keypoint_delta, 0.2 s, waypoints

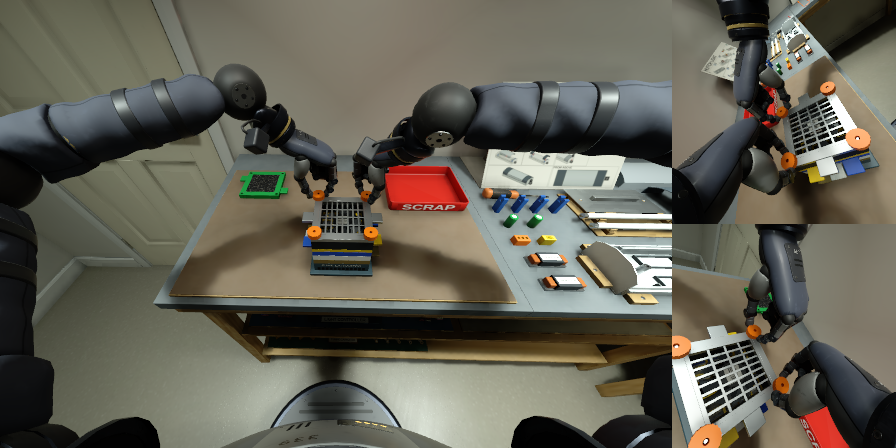R 65 313 369, 0 100 0, -53 0 84, 9, tips 16 30 124, 15 64 125, 7 43 66, -10 40 59, -21 40 53. L -38 313 374, -1 100 0, -98 -1 -21, 10, tips 14 -29 124, 16 -63 125, 7 -44 64, -10 -41 57, -22 -41 52. Base. Head 0 48. Camera 466, 0 74 67, 100 0 0

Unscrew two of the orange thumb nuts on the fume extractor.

R501500501501500516495500480t500513496i502487496m500501497r500501498l500502497 L500500499518500490485500509t504485496i502512496m500500499r500499498l500501501 B500500500 E500500
